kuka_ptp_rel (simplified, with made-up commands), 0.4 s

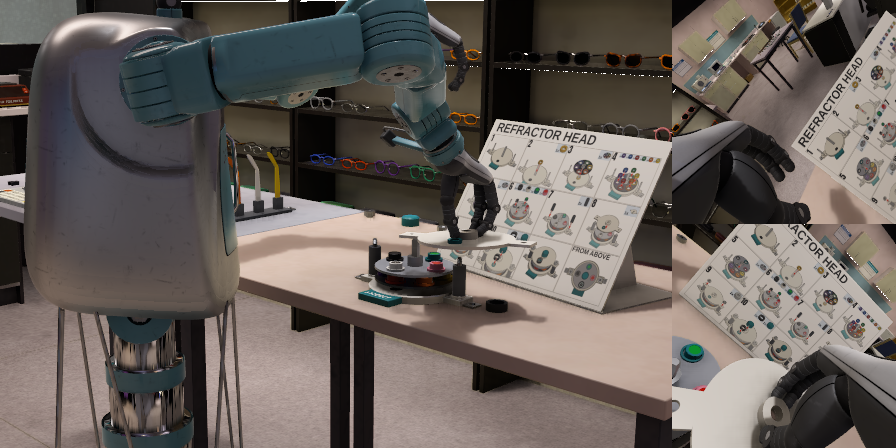R joints 109 19 -117 101 59 -49 76, 517 -17 992, 0 -1 -100, 91 40 0, 29, tips 15 23 124, 24 66 125, 6 67 125. L joints 79 47 -34 97 52 -106 35, 550 347 1195, 0 0 -100, -98 -18 0, 36, tips 15 -21 125, 24 -72 125, 6 -73 125. Torso joints 343. Base. Camera 123 -1590 1340, 11 97 -21, 99 -12 0

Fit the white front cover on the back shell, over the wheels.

R: PTP_REL {A1 -2.74, A2 -15.09, A3 4.07, A4 -2.39, A5 -1.46, A6 -15.84, A7 20.21}
R: GRIP(13.6)
L: PTP_REL {A1 -0.65, A2 -0.01, A3 -0.19, A4 -0.04, A5 -0.24, A6 0.56, A7 0.07}
L: GRIP(36.5)
SET_torso({t1 3.9})
